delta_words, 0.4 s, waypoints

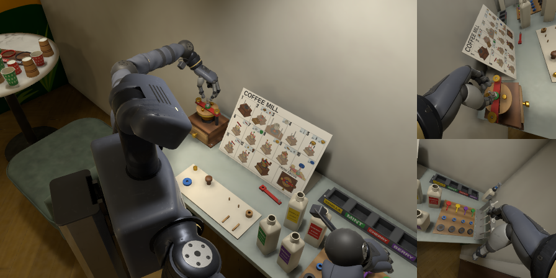R 336 799 385, 0 100 0, 91 0 41, 96, tips 15 -12 123, 21 106 124, 4 106 125, -13 107 122, -28 104 102. L -15 928 1224, -3 99 -14, -96 0 26, 22, tips 15 -28 125, 24 -65 125, 6 -65 125, -10 -41 66, -21 -39 59. Base. Camera 1939, -1 70 72, 100 1 0

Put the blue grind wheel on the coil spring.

R right 0 L left 2 up 6 near 6 tipaway 0 open 17t500510500i500489500m500488500r500500500l500500500 B500500500
